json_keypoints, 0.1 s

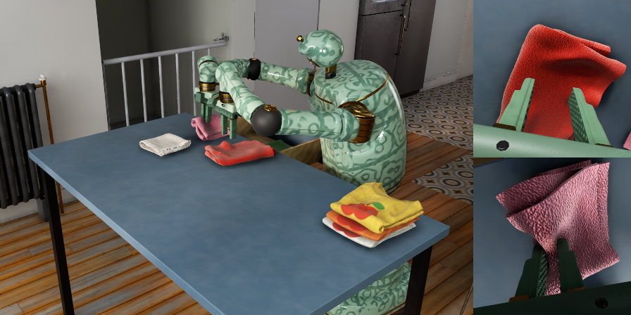R 613 -220 864, 6 4 -100, -57 82 0, 14. L 543 51 904, 1 -1 -100, 50 -87 1, 40. Base. Camera 673 1762 1553, -8 -91 -40, -100 9 0
{"right": {"points": [605.6, -224.4, 983.8, 622.2, -233.9, 864.1, 603.0, -206.3, 864.0]}, "left": {"points": [541.8, 52.1, 1023.7, 557.4, 25.3, 904.0, 527.7, 77.2, 903.4]}, "base": [0.0, 0.0, 0.000]}

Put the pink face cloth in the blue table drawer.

{"right": {"points": [601.6, -222.5, 1014.6, 616.3, -229.7, 894.9, 600.5, -207.0, 894.8]}, "left": {"points": [541.7, 51.9, 1023.4, 557.3, 25.2, 903.7, 527.6, 77.0, 903.2]}, "base": [0.2, 0.1, 0.000]}
